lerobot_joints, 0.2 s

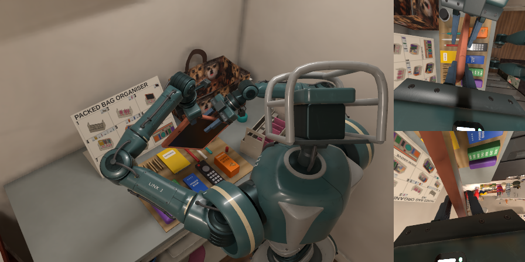R joints 76 45 -74 111 95 -47 -29, 465 -12 272, 20 78 -60, -98 10 -19, 38. L joints 94 31 -71 103 94 -93 156, 456 53 343, 17 -26 -95, -97 10 -20, 14. Torso joints 433. Base. Camera -213 490 1102, 58 -40 -72, -56 -83 1
{"right_j1.pos": 75.5, "right_j2.pos": 44.6, "right_j3.pos": -74.5, "right_j4.pos": 111.1, "right_j5.pos": 94.6, "right_j6.pos": -46.5, "right_j7.pos": -29.4, "right_grip.pos": 35, "left_j1.pos": 94.4, "left_j2.pos": 30.7, "left_j3.pos": -70.8, "left_j4.pos": 102.7, "left_j5.pos": 93.6, "left_j6.pos": -92.8, "left_j7.pos": 155.7, "left_grip.pos": 13, "t1.pos": 433.2, "forward.pos": 0.0, "left.pos": 0.0, "turn_left.pos": 0.0}

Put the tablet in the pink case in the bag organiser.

{"right_j1.pos": 75.2, "right_j2.pos": 43.6, "right_j3.pos": -75.0, "right_j4.pos": 110.7, "right_j5.pos": 93.2, "right_j6.pos": -46.0, "right_j7.pos": -28.6, "right_grip.pos": 35, "left_j1.pos": 94.4, "left_j2.pos": 30.9, "left_j3.pos": -70.5, "left_j4.pos": 103.0, "left_j5.pos": 93.6, "left_j6.pos": -92.6, "left_j7.pos": 155.8, "left_grip.pos": 1, "t1.pos": 433.4, "forward.pos": -0.1, "left.pos": -0.1, "turn_left.pos": 0.0}
